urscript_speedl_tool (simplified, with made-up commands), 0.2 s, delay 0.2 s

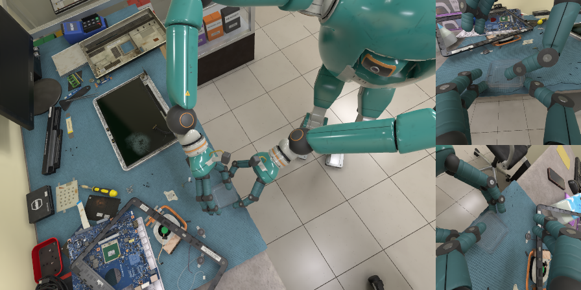R -70 656 143, 32 71 -63, -35 -53 -77, 80, tips 0 -47 146, 12 49 147, -12 49 147. L -44 701 175, -81 42 -41, -39 14 91, 64, tips 0 34 145, 12 -52 147, -12 -42 147. Camera 719, -11 91 41, 99 12 0

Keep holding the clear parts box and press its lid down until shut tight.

right: speedl(in_tool([0.011, 0.011, -0.020, 0.00, 0.00, 0.00]), a=5)
right: rq_move(55)
right: set_thumb([0.000, -0.007, -0.002])
right: set_index([0.000, 0.000, 0.000])
right: set_middle([0.000, 0.000, 0.000])
left: speedl(in_tool([0.000, 0.000, 0.000, 0.00, 0.00, 0.00]), a=5)
left: rq_move(151)
left: set_thumb([0.000, -0.014, -0.005])
left: set_index([0.000, 0.000, 0.000])
left: set_middle([0.000, -0.047, 0.006])
